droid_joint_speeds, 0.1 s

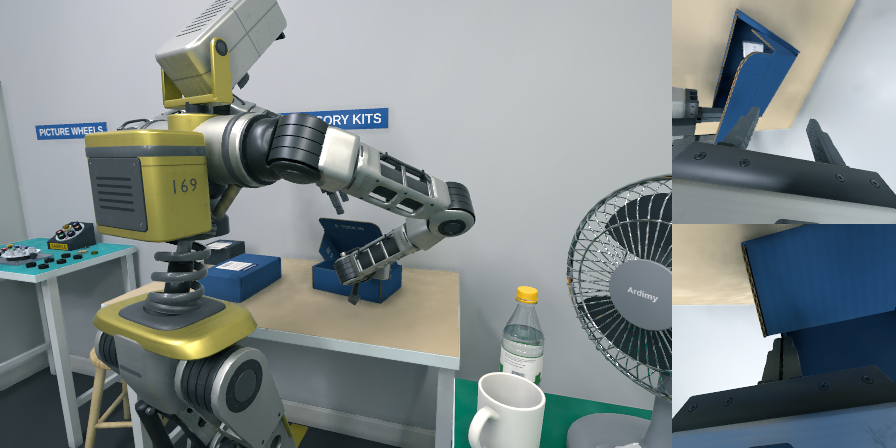R joints 64 42 -117 108 -31 -78 120, 502 -177 100, 98 -2 -22, 2 100 -1, 2. L joints 116 9 -119 87 94 -52 2, 536 -24 264, 43 -15 -89, 89 26 38, 66. Torso joints 429. Base. Camera -439 -567 415, 85 49 -19, 50 -87 -1

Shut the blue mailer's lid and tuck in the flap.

[0.00, 0.00, 0.00, 0.00, 0.00, 0.00, 0.00, 1.00, -0.27, -0.58, 0.22, -0.89, 0.41, -0.58, -0.98, 0.40, 0.000, 0.000, 0.000, 0.00]
